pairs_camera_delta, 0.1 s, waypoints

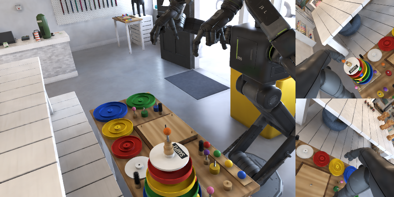R 86 -282 1096, 10 87 48, -95 23 -21, 96, tips 15 -12 123, 24 105 124, 6 106 125, -10 40 66, -22 39 60. L 227 -178 825, 10 87 48, 95 -23 21, 96, tips 15 12 123, 23 -106 124, 6 -106 125, -10 -40 66, -21 -39 60. Base. Camera 845, -10 -87 -48

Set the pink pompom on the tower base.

R: position x=-1 y=+0 z=+1 rotation rx=-0.1 ry=+0.1 rz=+0.0 thumb thumb_x=+0 thumb_y=+0 thumb_z=+0 index index_x=+0 index_y=+0 index_z=+0 middle middle_x=-1 middle_y=+0 middle_z=+0 ring ring_x=+0 ring_y=+0 ring_z=+0 little little_x=+0 little_y=+0 little_z=+1 | L: position x=-1 y=-1 z=+1 rotation rx=+0.0 ry=+0.0 rz=-0.1 thumb thumb_x=+0 thumb_y=+0 thumb_z=+0 index index_x=+0 index_y=+0 index_z=+0 middle middle_x=+0 middle_y=+0 middle_z=+0 ring ring_x=+0 ring_y=+0 ring_z=+0 little little_x=-1 little_y=+0 little_z=+0 | base forward=+23 left=-11 turn_left=+2.0
